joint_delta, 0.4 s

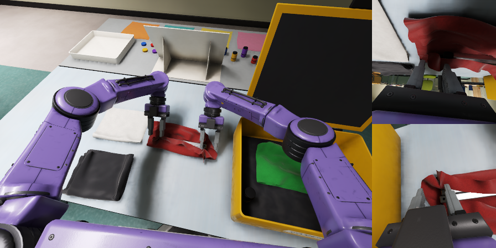R joints 79 10 79 55 -12 -132 -79, 451 -53 44, -70 1 -72, 9 99 -7, 46. L joints 90 15 55 51 0 -128 -114, 488 172 46, -69 1 -72, -10 -99 9, 40. Torso joints 677. Base. Head 6 54. Camera 123 7 643, 58 6 -81, 10 -100 0

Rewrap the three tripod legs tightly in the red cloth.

R508510504518485512498504 L508502501503494504499505 B500500500
